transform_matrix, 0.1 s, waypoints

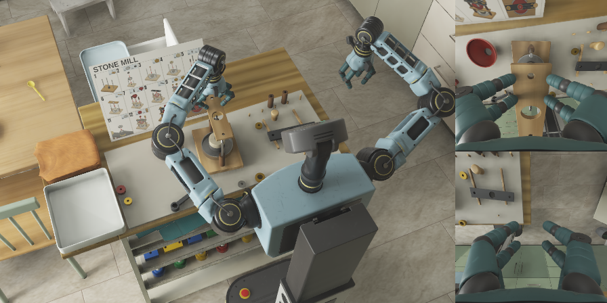R 403 -361 299, 0 0 -100, 0 -100 0, 36, tips 19 -26 131, 19 26 131, -19 26 131, -19 -26 131. L 529 101 240, 0 -1 -100, -13 -99 1, 40, tips 19 28 115, 19 -28 115, -19 -28 116, -19 28 115. Base. Camera -531 489 1649, 51 -21 -83, -38 -93 1
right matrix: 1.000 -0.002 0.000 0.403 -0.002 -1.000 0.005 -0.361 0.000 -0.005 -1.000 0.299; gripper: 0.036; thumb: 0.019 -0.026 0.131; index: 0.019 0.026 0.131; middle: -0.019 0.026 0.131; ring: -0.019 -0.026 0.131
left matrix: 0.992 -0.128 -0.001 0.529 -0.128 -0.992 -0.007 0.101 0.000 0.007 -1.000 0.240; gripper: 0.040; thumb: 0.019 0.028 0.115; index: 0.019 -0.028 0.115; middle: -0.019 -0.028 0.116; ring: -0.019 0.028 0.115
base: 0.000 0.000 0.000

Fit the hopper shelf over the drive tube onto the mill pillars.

right matrix: 1.000 -0.006 0.003 0.403 -0.006 -1.000 -0.001 -0.361 0.003 0.001 -1.000 0.299
left matrix: 0.992 -0.127 -0.002 0.529 -0.127 -0.992 -0.006 0.100 -0.001 0.007 -1.000 0.240; gripper: 0.025; thumb: 0.019 0.016 0.109; index: 0.019 -0.009 0.105; middle: -0.019 -0.009 0.105; ring: -0.019 0.009 0.106
